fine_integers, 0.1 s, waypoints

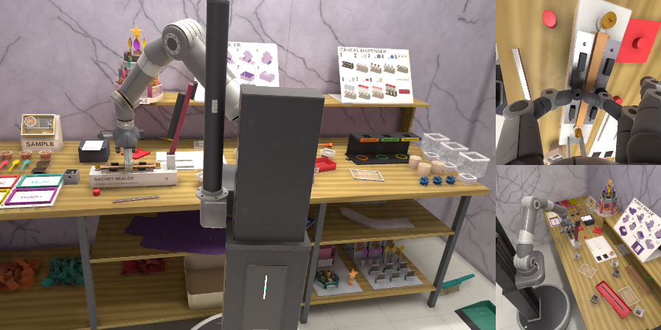R 428 496 93, 15 5 -99, 95 28 15, 16, tips 0 -22 158, 30 112 167, 0 17 161, -30 112 167. Base. Camera -1008 149 739, 91 -8 -40, -6 -100 7
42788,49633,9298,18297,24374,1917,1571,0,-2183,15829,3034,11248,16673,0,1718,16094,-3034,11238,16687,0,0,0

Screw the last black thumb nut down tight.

42778,49652,9275,24868,16930,1270,140,0,-1210,15382,3034,10194,17344,0,129,15246,-3034,10182,17361,-6,4,5
